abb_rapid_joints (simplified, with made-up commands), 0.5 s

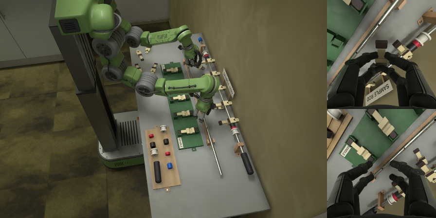R joints 25 -1 55 60 118 150 48, 487 -386 135, 0 0 -100, 71 71 0, 38, tips 18 -27 147, 18 27 146, -18 27 146, -18 -27 146. L joints -27 -4 47 71 134 113 29, 553 -2 125, 38 -3 -92, 70 66 27, 10, tips 19 12 145, 18 -14 145, -18 -5 145, -18 4 145. Torso joints 799. Base. Camera 179 -1058 1231, 9 56 -82, 99 -17 -1
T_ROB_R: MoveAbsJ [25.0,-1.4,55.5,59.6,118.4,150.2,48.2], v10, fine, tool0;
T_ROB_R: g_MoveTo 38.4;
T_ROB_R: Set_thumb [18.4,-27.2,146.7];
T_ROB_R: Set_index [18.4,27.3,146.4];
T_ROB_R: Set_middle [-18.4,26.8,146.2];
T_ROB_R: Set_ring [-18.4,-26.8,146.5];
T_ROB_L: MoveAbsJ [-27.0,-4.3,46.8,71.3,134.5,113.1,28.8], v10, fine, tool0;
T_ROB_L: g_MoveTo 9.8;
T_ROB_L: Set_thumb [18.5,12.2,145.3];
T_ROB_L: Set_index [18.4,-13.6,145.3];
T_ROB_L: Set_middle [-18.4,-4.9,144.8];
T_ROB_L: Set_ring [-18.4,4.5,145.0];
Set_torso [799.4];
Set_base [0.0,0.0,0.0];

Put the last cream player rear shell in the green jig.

T_ROB_R: MoveAbsJ [25.0,-1.4,55.4,59.7,118.4,150.1,48.3], v10, fine, tool0;
T_ROB_R: g_MoveTo 38.6;
T_ROB_R: Set_index [18.4,26.8,146.3];
T_ROB_R: Set_middle [-18.4,26.7,146.2];
T_ROB_R: Set_ring [-18.4,-26.4,146.4];
T_ROB_L: MoveAbsJ [-40.4,-13.4,43.8,83.7,125.8,120.5,70.1], v300, fine, tool0;
T_ROB_L: g_MoveTo 0.0;
T_ROB_L: Set_thumb [18.5,-18.7,125.4];
T_ROB_L: Set_index [18.4,29.3,115.3];
T_ROB_L: Set_middle [-18.4,35.0,111.9];
T_ROB_L: Set_ring [-18.4,-36.5,111.1];
